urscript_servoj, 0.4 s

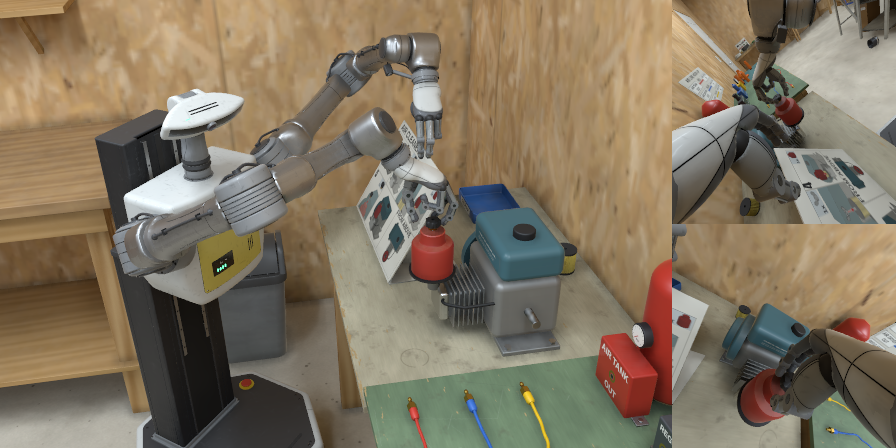R joints 119 34 -79 106 84 -71 77, 563 155 277, 1 -1 -100, 90 44 0, 35, tips 14 25 134, 25 67 133, 6 85 137, -11 44 71. L joints 120 109 -82 119 134 -77 -14, 445 373 331, 0 0 -100, -57 82 0, 65, tips 12 -10 134, 26 -91 135, 7 -92 135, -11 -44 72. Torso joints 535. Base. Camera 1141 -1072 1045, -48 72 -50, 85 53 -5
servoj([2.0691, 0.5892, -1.3821, 1.8514, 1.4619, -1.2446, 1.3500]) # right
rq_move(170) # right
set_thumb([0.014, 0.025, 0.134]) # right
set_index([0.025, 0.067, 0.133]) # right
set_middle([0.006, 0.085, 0.137]) # right
set_ring([-0.011, 0.044, 0.071]) # right
servoj([2.0946, 1.8970, -1.4277, 2.0682, 2.3462, -1.3439, -0.2447]) # left
rq_move(95) # left
set_thumb([0.012, -0.010, 0.134]) # left
set_index([0.026, -0.091, 0.135]) # left
set_middle([0.007, -0.092, 0.135]) # left
set_ring([-0.011, -0.044, 0.072]) # left
set_torso([0.535])
set_base([0.000, 0.000, 0.0000])

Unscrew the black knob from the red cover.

servoj([2.0570, 0.6103, -1.3775, 1.8606, 1.4626, -1.2361, 1.3284]) # right
rq_move(198) # right
set_thumb([0.015, 0.026, 0.134]) # right
set_index([0.026, 0.077, 0.136]) # right
set_middle([0.007, 0.068, 0.133]) # right
set_ring([-0.011, 0.043, 0.070]) # right
servoj([2.0951, 1.8909, -1.4272, 2.0693, 2.3443, -1.3415, -0.2388]) # left
rq_move(94) # left
set_ring([-0.010, -0.044, 0.071]) # left
set_base([0.000, 0.000, -0.0010])
